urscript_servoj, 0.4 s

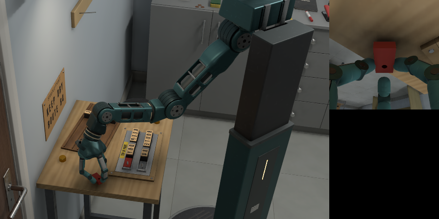R joints -77 37 66 11 -71 -160, 124 541 36, -41 -3 -91, -40 -89 20, 25, tips 0 -22 152, 20 12 153, -15 8 150. Torso joints 705. Base. Camera -946 1174 1239, 62 -53 -58, -61 -79 7
servoj([-1.3469, 0.6443, 1.1481, 0.1906, -1.2313, -2.7917])
rq_move(212)
set_thumb([0.000, -0.022, 0.152])
set_index([0.020, 0.012, 0.153])
set_middle([-0.015, 0.008, 0.150])
set_torso([0.705])
set_base([0.000, 0.000, 0.0000])

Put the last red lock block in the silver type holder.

servoj([-1.3763, 0.4759, 1.6031, 0.0009, -1.4877, -2.4694])
rq_move(238)
set_thumb([0.000, -0.017, 0.150])
set_index([0.014, 0.008, 0.150])
set_middle([-0.013, 0.008, 0.149])
set_base([0.000, 0.000, -0.0001])
